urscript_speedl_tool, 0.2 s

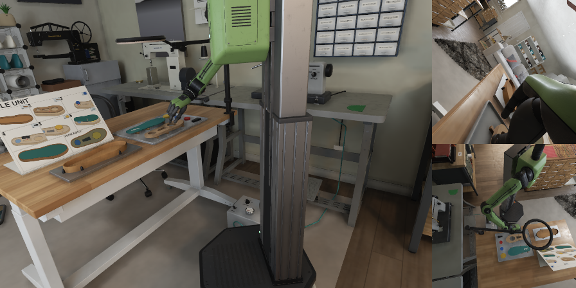R -237 385 1272, -50 86 -10, -38 -32 -86, 16, tips 15 25 125, 15 68 125, 6 44 74, -10 40 66. Base. Camera 464, -2 38 92, 100 7 0

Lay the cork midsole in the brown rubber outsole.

speedl(in_tool([-0.055, -0.024, 0.053, 0.70, -0.31, 0.05]), a=5)
rq_move(212)
set_thumb([0.000, 0.000, 0.000])
set_index([0.000, 0.000, 0.000])
set_middle([0.000, 0.000, 0.000])
set_ring([0.000, 0.000, 0.000])
set_base([0.000, 0.000, 0.00])
